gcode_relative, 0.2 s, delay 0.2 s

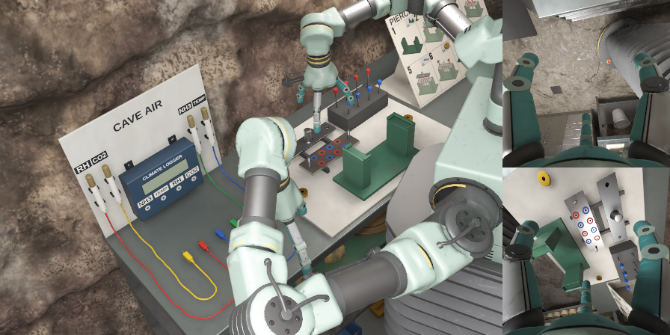R 506 -246 203, 0 0 -100, 26 -97 0, 142, tips 0 -82 147, 71 41 147, -71 41 147. L 325 300 345, 0 0 -100, 0 -100 0, 142, tips 0 82 147, 71 -41 147, -71 -41 147. Base. Camera -70 863 1159, 45 -59 -67, -86 -50 -14

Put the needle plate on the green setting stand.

T1 G91 G1 X3.6 Y-2.9 Z-18.2 A0.0 B0.2 C16.6 S142.1
